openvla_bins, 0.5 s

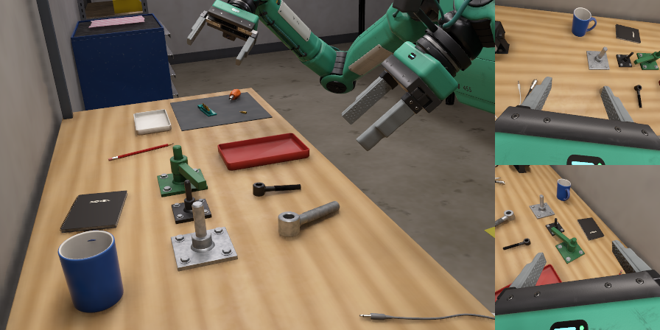R -72 -262 1156, -40 78 -48, -91 -40 10, 110. L 150 -52 684, -70 66 29, -4 -44 90, 82. Camera 480, -7 -91 -40

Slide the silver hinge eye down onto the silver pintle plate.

128 128 129 128 128 128 255 125 140 215 114 91 90 157
